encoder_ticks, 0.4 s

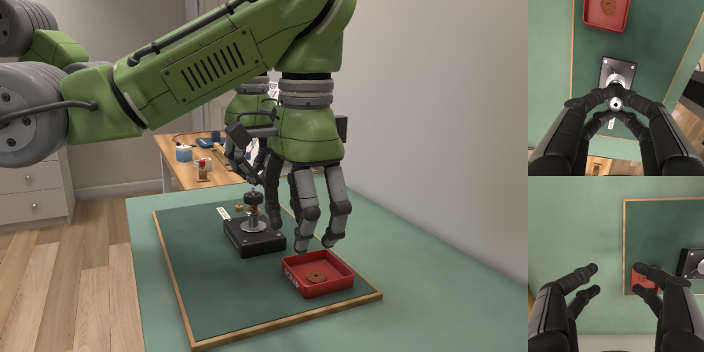R joints 14 -7 57 67 111 158 7, 491 -301 163, 0 0 -100, -1 100 0, 50, tips 18 -33 146, 18 33 146, -18 33 147, -18 -33 146. L joints -30 26 14 76 113 156 154, 517 -52 152, 0 0 -100, -98 -19 0, 0, tips 19 4 147, 18 -7 146, -18 -7 146, -18 4 147. Torso joints 733. Base. Camera 296 -670 369, 35 88 -32, 93 -37 0
2207,1968,2696,2808,3313,3843,2124,50,18,-33,146,18,33,146,-18,33,147,-18,-33,146,1710,2345,2211,2908,3336,3823,3796,0,19,4,147,18,-7,146,-18,-7,146,-18,4,147,733,0,0,2048

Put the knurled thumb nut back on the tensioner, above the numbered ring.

2205,1970,2694,2807,3313,3843,2126,49,18,-32,146,18,32,146,-18,33,147,-18,-32,146,1712,2344,2212,2908,3336,3823,3792,0,19,-5,142,18,7,139,-18,6,140,-18,-10,140,733,0,0,2048
